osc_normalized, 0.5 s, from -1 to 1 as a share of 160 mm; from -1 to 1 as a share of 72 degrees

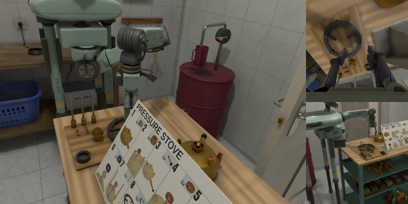R 622 58 162, 1 1 -100, 94 -34 0, 58. Base. Camera 1225 -196 563, -76 43 -49, 46 89 7

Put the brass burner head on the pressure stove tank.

[-0.332, -0.533, -0.215, 0.000, -0.002, 0.179, 0.03, 0.000, 0.000, 0.000]
